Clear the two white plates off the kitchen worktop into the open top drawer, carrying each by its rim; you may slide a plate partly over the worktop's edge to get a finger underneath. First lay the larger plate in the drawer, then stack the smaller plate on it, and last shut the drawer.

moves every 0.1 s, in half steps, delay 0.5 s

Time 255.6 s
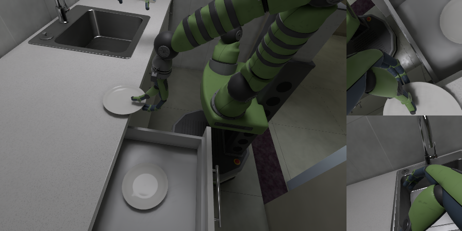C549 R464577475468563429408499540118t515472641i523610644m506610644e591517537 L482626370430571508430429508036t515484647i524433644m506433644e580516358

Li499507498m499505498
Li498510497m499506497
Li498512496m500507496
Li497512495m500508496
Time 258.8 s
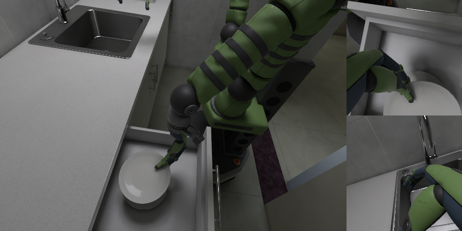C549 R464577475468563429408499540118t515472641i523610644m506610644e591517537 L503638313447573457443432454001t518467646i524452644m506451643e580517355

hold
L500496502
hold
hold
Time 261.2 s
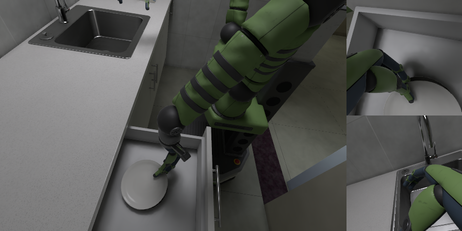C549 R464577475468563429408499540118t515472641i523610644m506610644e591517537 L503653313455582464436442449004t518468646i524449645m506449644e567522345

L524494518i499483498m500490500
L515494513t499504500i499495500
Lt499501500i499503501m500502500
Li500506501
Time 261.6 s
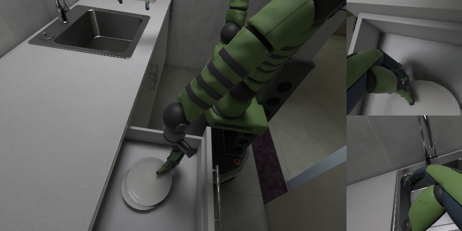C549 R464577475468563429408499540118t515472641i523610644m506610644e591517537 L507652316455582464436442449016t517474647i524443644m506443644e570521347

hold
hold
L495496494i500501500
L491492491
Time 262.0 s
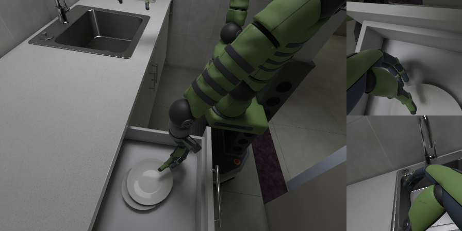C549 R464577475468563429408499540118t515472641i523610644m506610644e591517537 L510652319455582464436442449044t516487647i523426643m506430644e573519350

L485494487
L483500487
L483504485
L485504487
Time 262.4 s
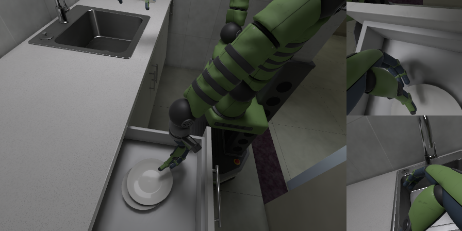C549 R464577475468563429408499540118t515472641i523610644m506610644e591517537 L510652319455582464436442449041t515487647i523431643m506432644e573519350

L489502491500500500500
L496500496
hold
hold
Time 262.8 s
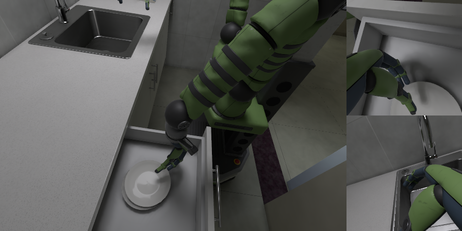C549 R464577475468563429408499540118t515472641i523610644m506610644e591517537 L507651317455582464436442449040t515487647i523431644m506432644e572520349

L508484505t500496500i500504500
L513464509
L511434507t500496500i500504500
L506410503t500496500i500504500
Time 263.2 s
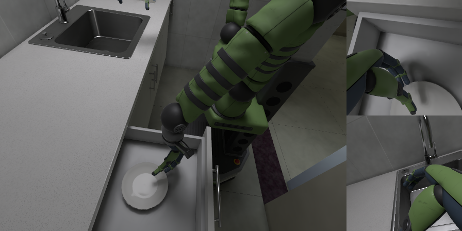C549 R464577475468563429408499540118t515472641i523610644m506610644e591517537 L505652315455582464436443449041t515487647i523431644m506431644e569521347

L506394499t500496500i500504500
L514390497500502498500t500496500i500504500e559482553
L533404489502508498500t500496500i500504500
L554424479502512496500t500496500i500504500
L580452469504516496500t500496500i500504500
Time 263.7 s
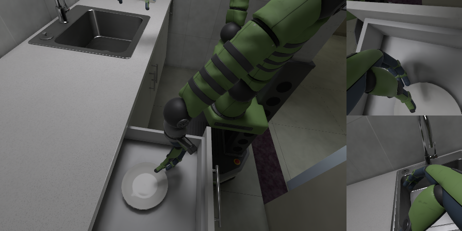C549 R464577475468563429408499540118t515472641i523610644m506610644e591517537 L507644316455582464436442449034t515483647i523436644m506432644e577518353

L599476463503518494500t500496500i500504500
L611492460503520494500t500496499i500504500
L613496458503522494500t500496499i500504500
L613498458503522492500t500496499i500505500
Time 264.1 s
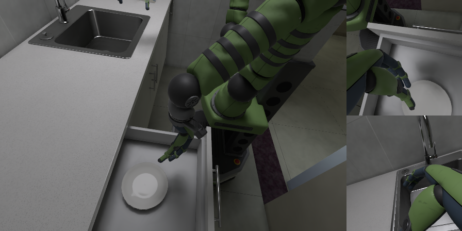C549 R464577475468563429408499540118t515472641i523610644m506610644e591517537 L509627315455582465435443450028t515478647i523440644m506432644e585515360

L611502458503522492500t500497500i500502499m500502499e522498520
L601512461503522492500t500485499i498509496m500507498e511498513
L589526466501518494500t499499500i500501500m500505500
L560548477501514494500m500504501
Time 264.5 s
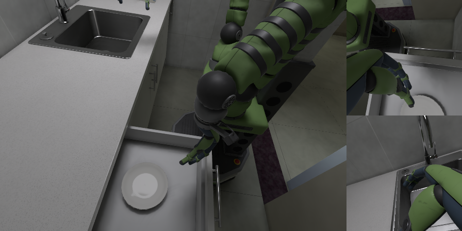C549 R464577475468563429408499540118t515472641i523610644m506610644e591517537 L526621309454584472428446457021t515474647i523445644m506432644e595515367

L535568487m500503501
L509580493500504498500m500504500
L496582500m500505500
L492568501m500505500
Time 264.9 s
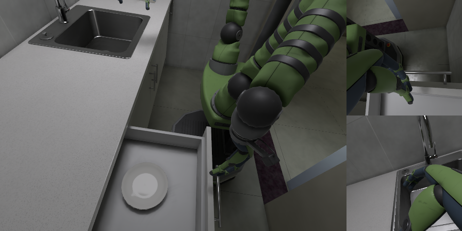C549 R464577475468563429408499540118t515472641i523610644m506610644e591517537 L546622302454587481420451466009t516466646i523451642m506434643e600514371

L494550503m500505500
L498526500m500505500
Lm500505500
Lt500498500i500501500m500501500
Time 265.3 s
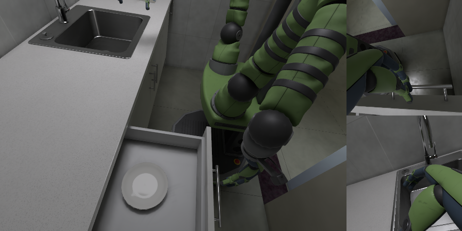C549 R464577475468563429408499540118t515472641i523610644m506610644e591517537 L554633299455588485416453472008t515467646i523450643m506439644e596515366

Lt501484499i498509497m500503498
Lt501500500i500500501m500502500
L498498502t500504500i500498501
L486498503
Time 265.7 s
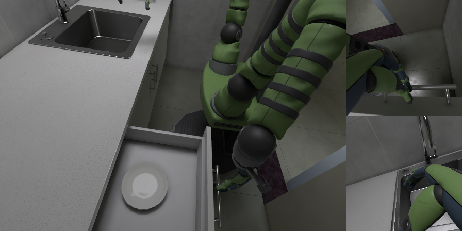C549 R464577475468563429408499540118t515472641i523610644m506610644e591517537 L553644299455588485416453472005t515468646i523450643m506446644e590516359

L468498505
L450500506498500504500
L436500508497500508500
L415504511495500516500
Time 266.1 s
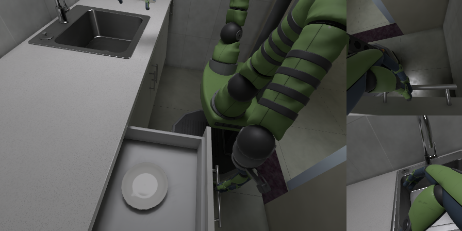C549 R464577475468563429408499540118t515472641i523610644m506610644e591517537 L553644299455588485416453472000t515464646i523452644m506450643e590516359

L397504513494500521500t498506500
L387506516492500525500t498507500
L383504516490500527500t498508500
L385504516490500527500t498509500
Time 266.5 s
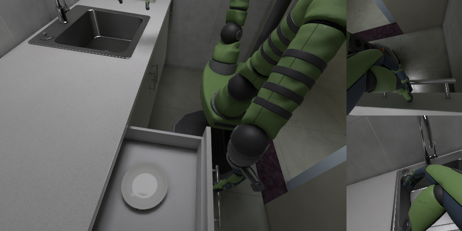C549 R464577475468563429408499540118t515472641i523610644m506610644e591517537 L549644299455588485417453472000t516464646i523450644m506450644e589516358

L385502516492502527500t498509500
L385504516492502527500t498509500
L385504516492500527500t498509500
L385504514490500525500t498509499
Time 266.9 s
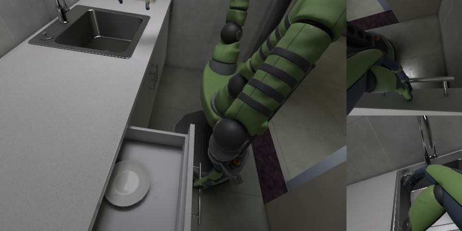C549 R464577475468563429408499540118t515472641i523610644m506610644e591517537 L531644301445582481423442474000t516463646i523450644m506450644e586517355

L387502514492500523500
L391500514493500517500t498508499
L395500513497500510500
L401500513
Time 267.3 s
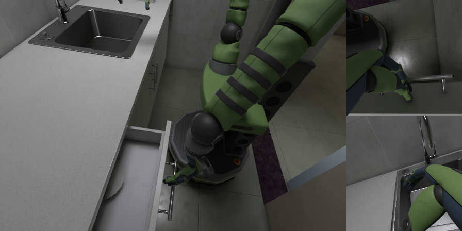C549 R464577475468563429408499540118t515472641i523610644m506610644e591517537 L509645304433570477433429477001t515466646i523450644m506450644e580518351

L409500512
L426498508
L442498507
L456498506t498506499
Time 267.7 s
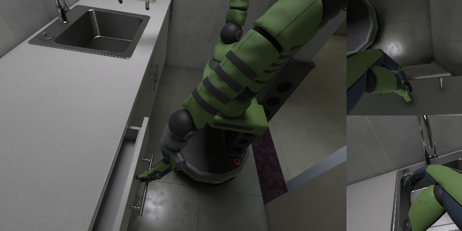C549 R464577475468563429408499540118t515472641i523610644m506610644e591517537 L487645306424559474444419481003t515468646i523450644m506450644e570521347

L464498505t499505499
L480500504t500499500
L490498501t501499500i500501499
Li501500500
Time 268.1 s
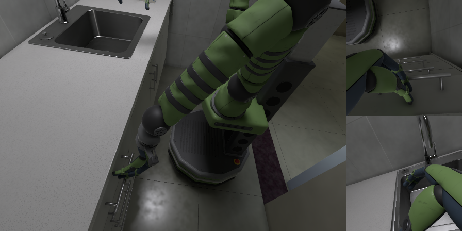C549 R464577475468563429408499540118t515472641i523610644m506610644e591517537 L470645308423558474445418481004t515469646i523450644m506450643e559524344

Lt500501500
L496500500t499502500i500499500
L504500500t498505500i500498500m500498500
L538498495t498512501i500492500m500492500
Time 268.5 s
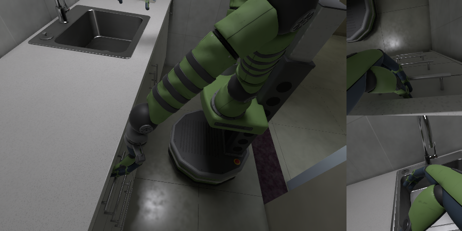C549 R464577475468563429408499540118t515472641i523610644m506610644e591517537 L463645309423558473445418481003t515468646i523450644m506450643e555526344

L578496491t498520500i500487500m500487500
L613488488t500521500i500484500m500486500
L619480488t501518499i500483500m500481500
L611472488t501516498i500482500m500481500
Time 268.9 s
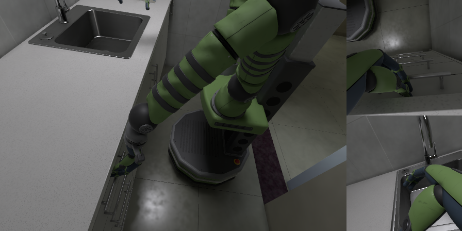C549 R464577475468563429408499540118t515472641i523610644m506610644e591517537 L463645309423557473446418481001t516466646i523450644m506450644e555526344

L593470490t500515498i500482500m500480501
L570474494t500517497i500482500m500482500
L546480496t500517500i500483500m500483500
L524488498t500514499i500487500m500487500
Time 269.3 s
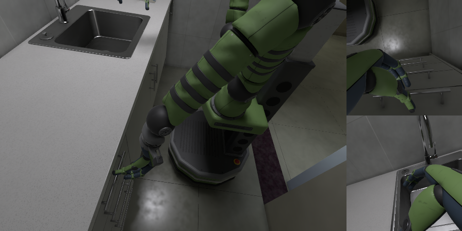C549 R464577475468563429408499540118t515472641i523610644m506610644e591517537 L477644307422557474446418482036t515486646i523435644m506437643e563523345

L510494499t500505500
Lt500505498
hold
hold
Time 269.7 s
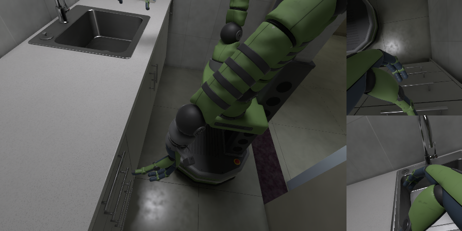C549 R464577475468563429408499540118t515472641i523610644m506610644e591517537 L493639305422557474446418482079t515505644i523412644m506412644e577519351

hold
hold
hold
hold
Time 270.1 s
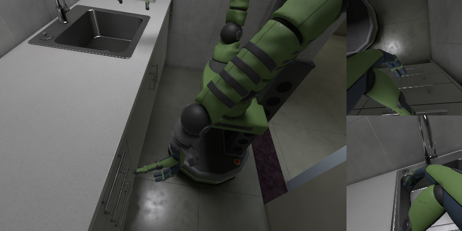C549 R464577475468563429408499540118t515472641i523610644m506610644e591517537 L495638305423558474445418482098t515515644i523402644m506402644e580518352

hold
hold
hold
hold
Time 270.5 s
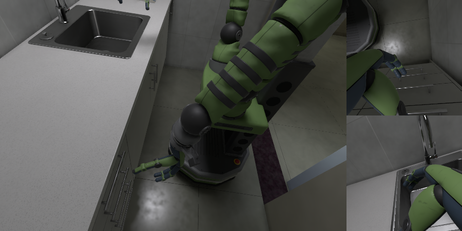C549 R464577475468563429408499540118t515472641i523610644m506610644e591517537 L495638305423558474445418481100t515517643i523402644m506402644e580518352

hold
hold
hold
hold
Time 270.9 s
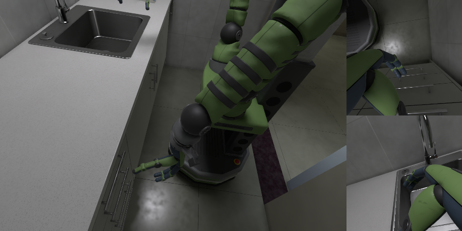C549 R464577475468563429408499540118t515472641i523610644m506610644e591517537 L495638305423558474445418481100t515517643i523402644m506402644e580518352

hold
hold
hold
hold
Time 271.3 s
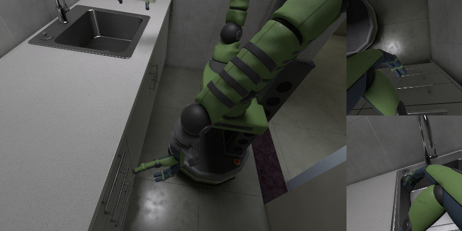C549 R464577475468563429408499540118t515472641i523610644m506610644e591517537 L495639305423558474445418481100t515517643i523402644m506402644e580518352

done
